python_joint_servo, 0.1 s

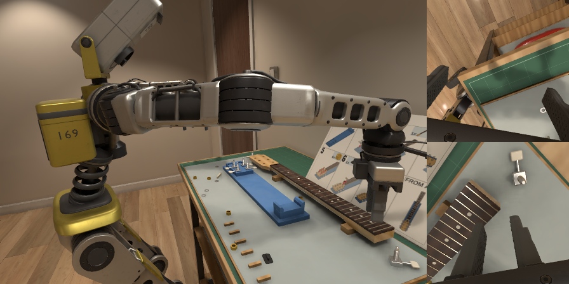R joints 100 68 -115 56 -78 80 37, 446 -578 100, -1 1 -100, -78 -62 0, 29. L joints 99 52 -97 92 -85 89 -104, 483 280 164, 0 0 -100, 60 -80 0, 110. Torso joints 390. Base. Camera -76 -794 402, 51 82 -26, 84 -54 -8
right.servo_j([1.753, 1.190, -2.012, 0.980, -1.355, 1.394, 0.654])
right.gripper.move(0.029)
left.servo_j([1.729, 0.912, -1.700, 1.599, -1.477, 1.561, -1.816])
left.gripper.move(0.110)
torso.move(0.390)
base.move(0.000, 0.000, 0.000)

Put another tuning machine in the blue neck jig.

right.servo_j([1.655, 1.116, -1.992, 0.718, -1.285, 1.379, 0.495])
left.servo_j([1.730, 0.911, -1.700, 1.597, -1.476, 1.562, -1.817])
